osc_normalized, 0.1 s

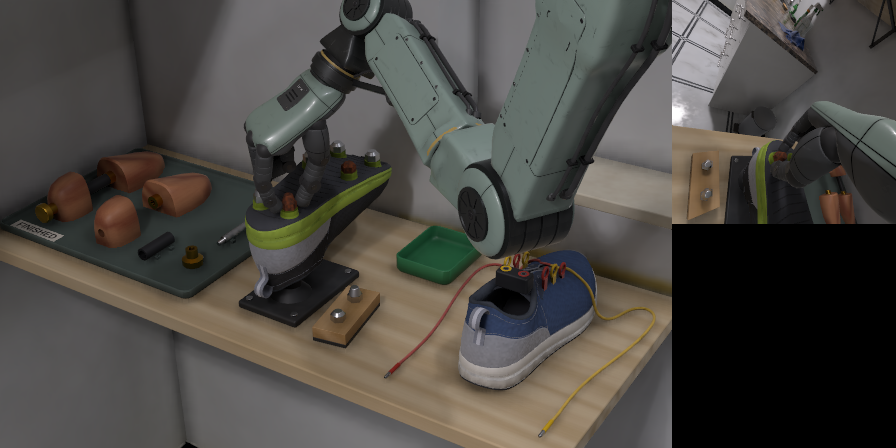R 577 -188 975, 13 -10 -99, 59 81 0, 7, tips 21 38 149, 21 74 150, 9 54 76, -13 51 67. Camera -183 850 1647, 48 -73 -49, -85 -53 -4

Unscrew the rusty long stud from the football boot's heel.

[0.002, -0.001, 0.001, 0.022, 0.013, -0.240, 0.75, -0.004, -0.010, 0.000, -0.003, 0.012, -0.001, 0.000, 0.005, 0.019, 0.000, -0.003, 0.019]
